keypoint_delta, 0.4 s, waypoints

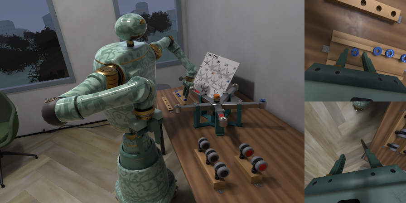R -65 437 597, 0 100 0, 77 0 64, 63. L 180 689 1560, -33 94 -8, -21 1 98, 42. Base. Camera 737, -5 41 91, 99 13 0

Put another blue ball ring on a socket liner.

R500500500 L497530500500501501500501501 B500500500
